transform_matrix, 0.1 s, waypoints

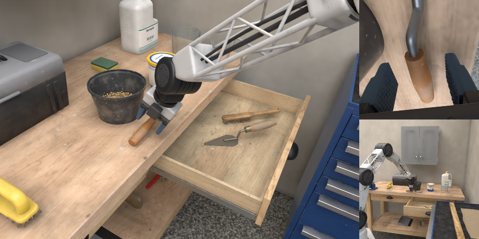R 848 468 923, 28 32 -91, -60 -68 -42, 61. Camera 180 591 1437, 77 -24 -60, -26 -96 5
matrix: 0.754 -0.596 0.276 0.848 -0.657 -0.684 0.317 0.468 0.000 -0.420 -0.907 0.923; gripper: 0.061

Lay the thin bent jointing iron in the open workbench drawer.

matrix: 0.753 -0.596 0.279 0.852 -0.658 -0.683 0.317 0.474 0.001 -0.422 -0.906 0.909; gripper: 0.048
